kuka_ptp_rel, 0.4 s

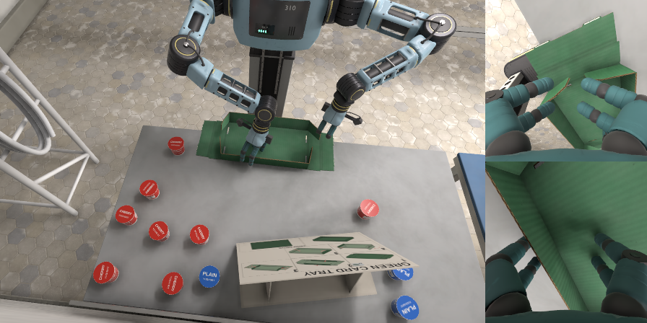R joints 87 15 -112 93 -108 74 109, 468 -42 880, 20 -15 -97, -88 41 -24, 78, tips 18 -49 131, 19 46 131, -19 46 131, -19 -44 131. L joints 98 70 -115 130 -99 68 36, 375 221 937, 6 -11 -99, 91 -40 10, 31, tips 19 25 114, 19 -22 114, -19 -22 114, -19 22 114. Torso joints 747. Base. Camera 1021 -24 1799, -49 -5 -87, -11 99 1

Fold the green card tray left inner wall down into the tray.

R: PTP_REL {A1 -0.01, A2 0.00, A3 0.00, A4 -0.05, A5 0.01, A6 -0.02, A7 -0.04}
R: GRIP(76.9)
L: PTP_REL {A1 -0.86, A2 11.57, A3 -0.30, A4 3.34, A5 1.44, A6 -2.79, A7 -24.73}
L: GRIP(40.2)
L: SET_thumb({thumb_x 0.3, thumb_y 9.9, thumb_z 1.9})
L: SET_index({index_x 0.0, index_y -17.1, index_z 4.9})
L: SET_middle({middle_x 0.0, middle_y -17.3, middle_z 3.9})
L: SET_ring({ring_x 0.0, ring_y 17.5, ring_z 3.9})
